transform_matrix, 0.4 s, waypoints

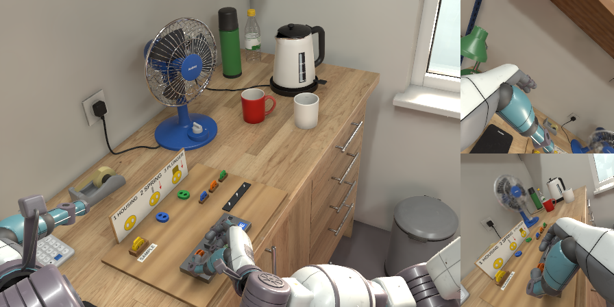R 752 -73 72, 88 -9 -47, -4 -99 11, 27, tips 24 25 133, 25 91 135, 9 54 93. L 814 242 456, 31 -87 -37, -94 -34 1, 119, tips 21 13 152, 30 -130 154, 6 -130 154. Camera 357 549 873, 35 -72 -60, -92 -38 -8
right matrix: 0.474 -0.044 0.879 0.752 0.077 -0.993 -0.091 -0.073 0.877 0.111 -0.467 0.072; gripper: 0.027; thumb: 0.024 0.025 0.133; index: 0.025 0.091 0.135; middle: 0.009 0.054 0.093
left matrix: 0.134 -0.940 0.313 0.814 -0.345 -0.340 -0.875 0.242 0.929 0.010 -0.370 0.456; gripper: 0.119; thumb: 0.021 0.013 0.152; index: 0.030 -0.130 0.154; middle: 0.006 -0.130 0.154

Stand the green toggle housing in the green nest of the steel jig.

right matrix: 0.437 0.336 0.834 0.773 0.486 -0.869 0.095 -0.102 0.757 0.364 -0.543 0.096; index: 0.024 0.091 0.135
left matrix: 0.138 -0.939 0.314 0.814 -0.347 -0.343 -0.873 0.241 0.928 0.011 -0.373 0.456
